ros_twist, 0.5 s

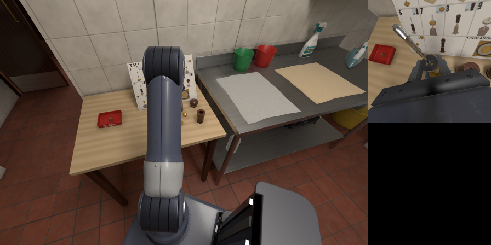R 355 -551 156, 62 -36 -70, -50 -87 0, 38. Camera -32 78 745, 23 -62 -75, -93 -35 0

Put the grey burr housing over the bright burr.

twist: {linear: {x: 0.000, y: 0.000, z: -0.204}, angular: {x: 0.00, y: 0.00, z: 0.00}}
gripper: {position: 0.000}
